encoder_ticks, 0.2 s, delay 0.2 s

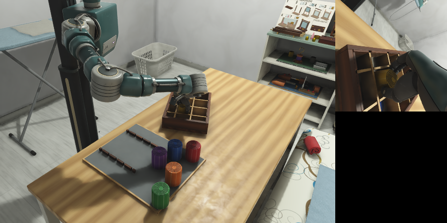R joints 77 45 -88 83 128 -79 -118, 510 -103 70, 14 31 -94, -78 62 8, 35, tips 17 21 125, 21 72 126, 4 71 126, -10 40 66, -21 39 59. Torso joints 635. Base. Camera 688 -1043 689, -21 80 -56, 96 28 4
2927,2562,1047,2988,3502,1153,708,35,17,21,125,21,72,126,4,71,126,-10,40,66,-21,39,59,635,0,0,2048

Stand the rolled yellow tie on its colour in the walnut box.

2927,2563,1047,2991,3501,1154,709,45,16,10,124,21,79,126,4,78,126,-10,40,65,-21,39,59,635,0,0,2048
